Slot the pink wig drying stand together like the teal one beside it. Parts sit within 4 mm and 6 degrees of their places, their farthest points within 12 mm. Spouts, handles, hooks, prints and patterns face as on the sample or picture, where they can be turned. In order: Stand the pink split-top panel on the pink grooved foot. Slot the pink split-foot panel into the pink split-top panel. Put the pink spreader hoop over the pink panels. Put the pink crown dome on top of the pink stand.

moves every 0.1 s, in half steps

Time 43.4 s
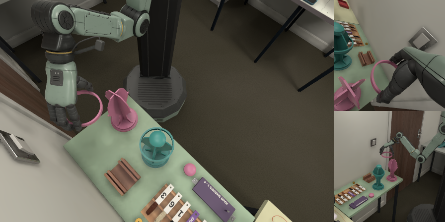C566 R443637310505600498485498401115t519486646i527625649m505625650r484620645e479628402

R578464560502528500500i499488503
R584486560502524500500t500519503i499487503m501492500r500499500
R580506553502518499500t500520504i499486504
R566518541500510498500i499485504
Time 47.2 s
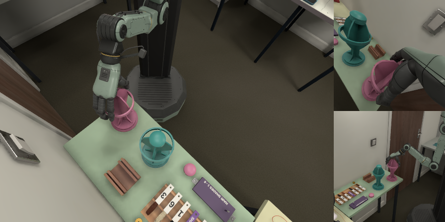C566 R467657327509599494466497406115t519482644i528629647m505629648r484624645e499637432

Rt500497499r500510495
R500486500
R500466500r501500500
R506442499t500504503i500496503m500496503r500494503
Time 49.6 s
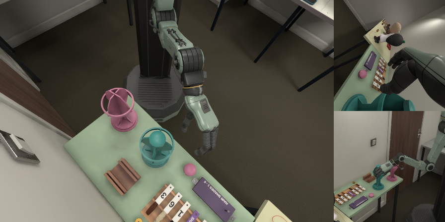C566 R537650289479587455566479428071t520511649i527601650m505601650r484602645e508634413

R526568455490470516500
R519572455488468516500
R512574458488468516500
R506578458490468516500
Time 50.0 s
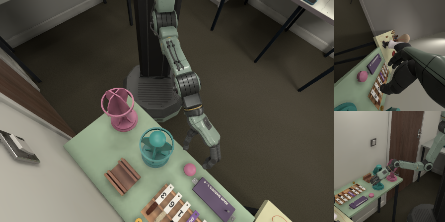C566 R542663280479581445581483444071t520511649i527601650m505601650r484602645e509633407

R504586460490470516500
R498588465493476513500
R495584472496484507500
R494566482497492503500
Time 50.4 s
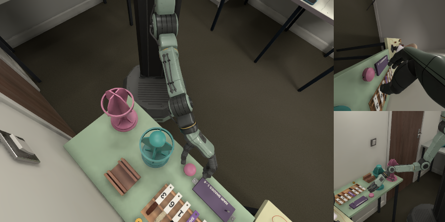C566 R544683271483575436593491464071t520511649i527601650m505601650r484602645e509629399

R494542492498496501500
R494522499
R496510499
hold
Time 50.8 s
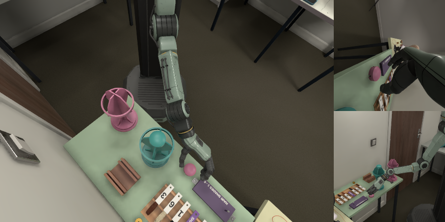C566 R543689270483574435594491466071t520511649i527601650m505601650r484602645e509628397

hold
R500500500
R500500500
hold
R500510500
R500524500
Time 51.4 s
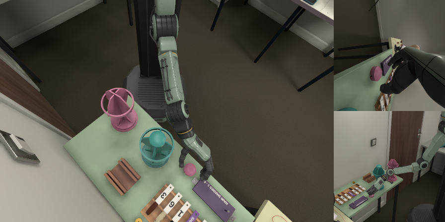C566 R543691270483574435593491466071t520511649i527601650m505601650r484602645e509628396

R500536500
R500542500
R500536500
R500524500i500499500
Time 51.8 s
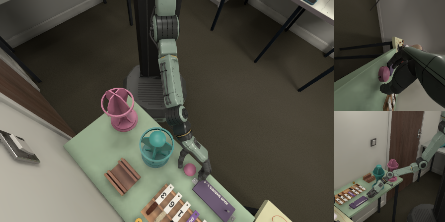C566 R543699269483574435593491466071t520511649i527601650m505601650r484602645e509627393

R500514500t500504500i500496500m500496500r500496500
R500508502t500507500i500493500m500493500r500493500
Rt500510500i500490500m500490500r500490500
R500502500t500511500i500489500m500489500r500489500
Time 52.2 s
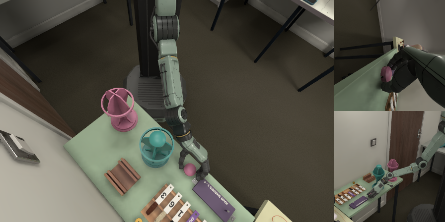C566 R543701269483574435593491466058t519517649i527594650m505594650r484595645e509626393

Rt500509500i500495500m500495500r500495500
R500500500t500498500i501500500m500495500r500495500
Rt501506498i500495499m500499499r500495500
Rt502521495i499485497m500495498
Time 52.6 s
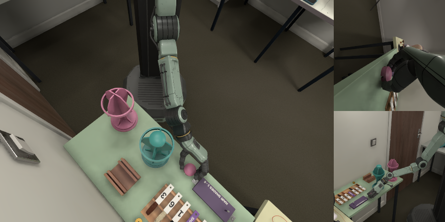C566 R543701269483574435593491466047t519522648i528590650m505587649r484586645e510626392

Rt504536490i499479495m500492497
Rt504536490i499477495m500492498
Ri500474494m500493499r500499500
R500486500t504531492i500475495r500497500
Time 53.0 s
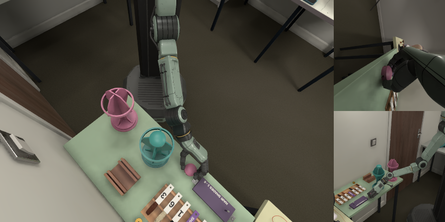C566 R543701269483574435593491466043t519526648i527591650m505584648r484584645e509626392

R500466500t504527493i499478496m500494499
R502446507500502500500t503522495i498481496m500496499
R503432519500504500500t503517497i499484497m501498499
R503426530500506500500t502511498i499488498m501500500
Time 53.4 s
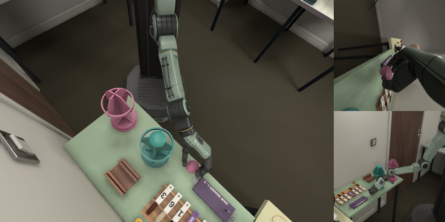C566 R543688272482574436593491464043t519525648i528591650m505583649r484582645e509629399

R501424537500512500500t502509499i499489498
R500424543500518500500t502509499i499490498m500501500
R492420550500524500500t502510499i499488498
R484414556500530500500t502513498i499488498m500499500
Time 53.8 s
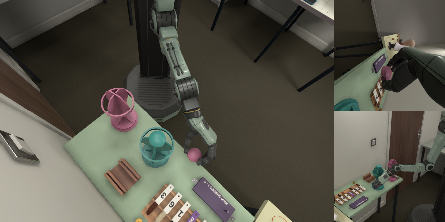C566 R542671283473575439586491450045t519523649i527590650m505584649r484582645e508634411

R475414560500534500500t502515497i500487498
R467416560500534502500t502516497
R457422559500532502500t502517497i500485498m500497500r500499500
R449428557500532500500
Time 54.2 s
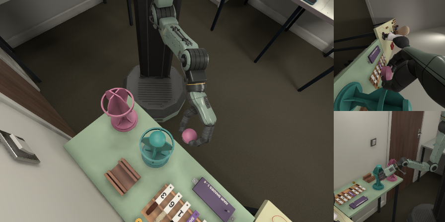C566 R533653297459574447571491431044t519524649i528590650m505583649r484581645e507636422

R441434555500534500500m500497499
R433438554501534502500t501515497i499487497m500498499
R425446552501534502500t501512498i499488498m500499499
R418454548501534502500t501511498i499489498
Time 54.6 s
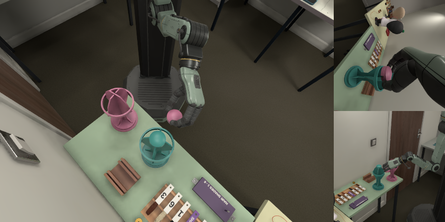C566 R519641308449575458555490417044t519523648i528590650m505583649r484581645e505637428

R413460544501532502500
R407466541501532502500t502513498i499488498m500499500
R404472538501534502500t502514498i499487498
R401478535501534502500
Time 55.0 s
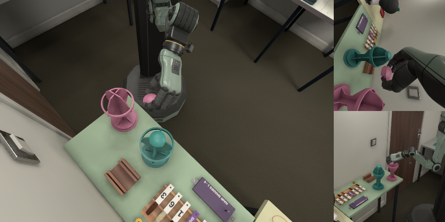C566 R499633318440575472532490406044t519523649i527590650m505583649r484581645e504637431

R398486530501532502500
R396494528502530500500
R400500523500524502500t502513498i500488498
R407508518500516502500
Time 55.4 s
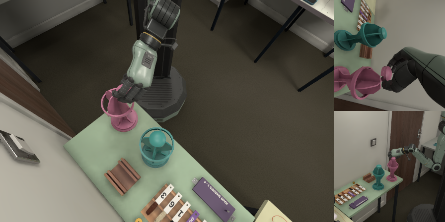C566 R476631325435575485511490401044t519523649i527590650m505583649r484581645e502638433

R431514514501508502500
R463516507t502512498i499489498
R485514501
R498510500
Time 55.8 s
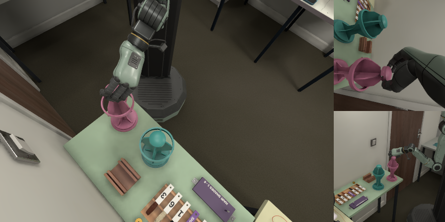C566 R466634327434574488508491401044t519523649i527590650m505583649r484581645e502638436

R500506500i499488498
hold
hold
hold
R500504500498502500500
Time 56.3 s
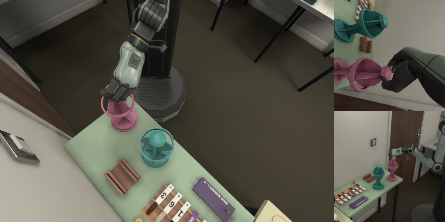C566 R466635327434574488508491401044t519523649i527590650m505583649r484581645e502638437

R500510500498502501500
R500514502
R500514502
R500514500
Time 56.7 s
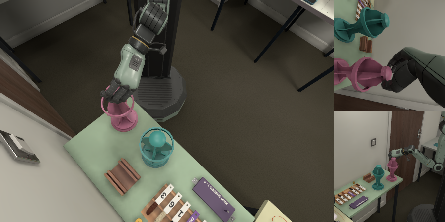C566 R466637328434574488507490401044t519523649i527590650m505583649r484581645e502638439

R502514500
R502518500
R500520500t502513499
R500518500i500487498
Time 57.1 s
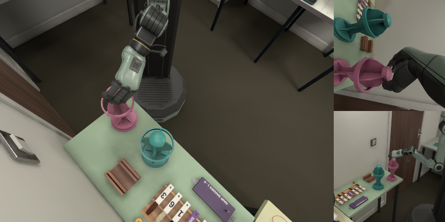C566 R466639327433573487507489401044t517523648i526590650m505583649r484581645e502638440

R500516500
R500514500t504513498i500488498
Rt505511498i500489498
Rt505510499i500490498m501499500
hold
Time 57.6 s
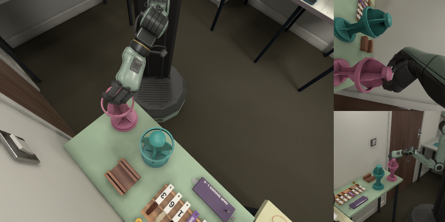C566 R466640327433573487507489401044t517523649i526589650m505583649r484581645e502638441

Rt505513498i500488498
R500508500t505515498i500487498m500498500
R500504500t504512499i500490499m500499500
R500502500t501504500i500497500
Rt500499500i500500499m500501500
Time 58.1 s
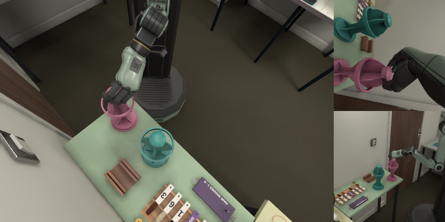C566 R466640327433573487507490401045t518523649i526590650m505583649r484581645e502638441

R500502500i500501500r500501500
R500500500t500499500m500501500r500502500
Rt500499500i500501500m500502500r500502500
Rt500497500i500502500m500504500r500504500
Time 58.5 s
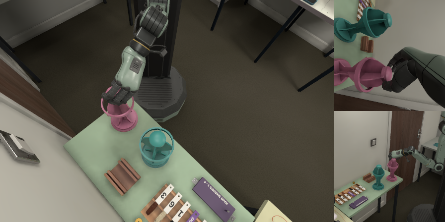C566 R466640328434574488507490401049t517521649i527592650m505585649r484583645e502638440

Rt501494499i500507499m500510500r500509500
Rt501492500i500509500m500512501r500514500
Rt502492500i500509500m500512501r500515500
Ri501504500r500511500
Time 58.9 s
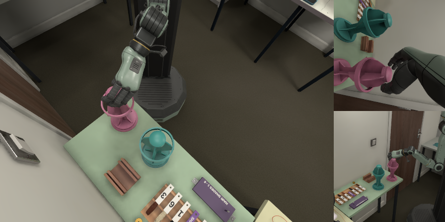C566 R466640328434574488507490401070t519512649i527602650m505599650r484599646e502638440

hold
hold
R500482500
R504462501
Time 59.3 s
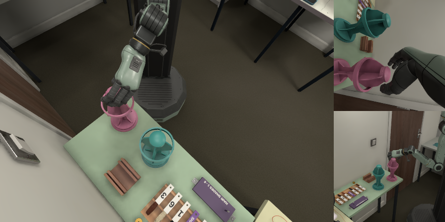C566 R466637328433574488507490401072t519511649i527602650m505601650r484602645e502638439

R532452506
R561452511
R579450515
R580454518
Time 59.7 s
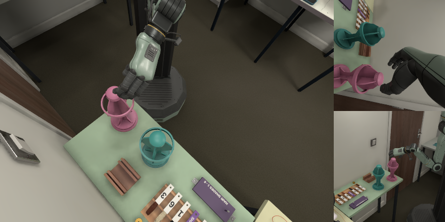C566 R480626330433574487507490401072t519511649i528602650m505601650r484602645e502638434

R566464516
R547474512
R527484507
R514492503
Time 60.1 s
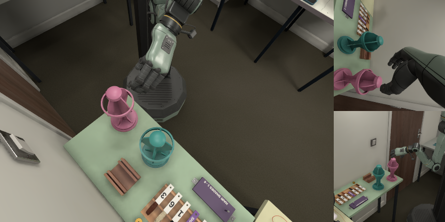C566 R489621332433574488507490401072t519511649i528602650m505601650r484602645e504637430

R506496501
hold
hold
hold
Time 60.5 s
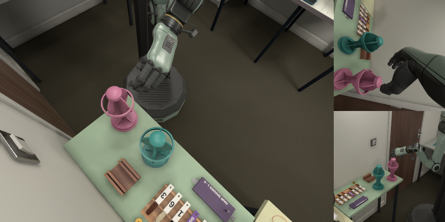C566 R489621332434574488507490401072t519511649i528602650m505601650r484602645e505637430

hold
hold
hold
hold
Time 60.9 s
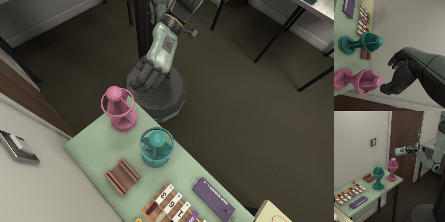C566 R489621332434574488507490401072t519511649i528602650m505601650r484602645e505637429

hold
hold
hold
hold
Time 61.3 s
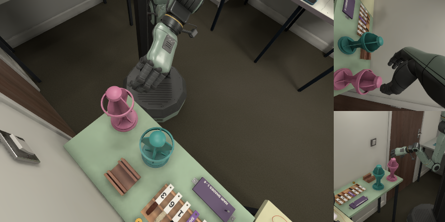C566 R489621332434574488507490401072t519511649i528602650m505601650r484602645e505637429

done
